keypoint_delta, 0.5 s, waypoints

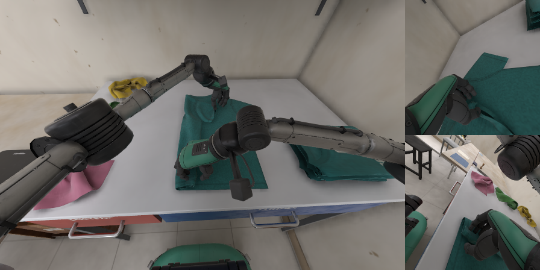R -18 361 168, -1 100 1, -99 -1 13, 31, tips 15 24 124, 21 70 126, 4 70 125, -12 71 122, -28 72 109. L 77 360 498, 1 100 -1, -78 0 -63, 27, tips 15 -26 124, 21 -68 125, 4 -68 125, -12 -69 122, -28 -71 109. Base. Head -3 36. Camera 1212, 1 74 67, 100 -1 0

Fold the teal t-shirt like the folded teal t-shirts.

R531497502505499499495499500t500497500i500503500m500502500r500503500l500503500 L520493492498500491502500507t500504500i500496500m500496500r500496500l500497500 B500500500
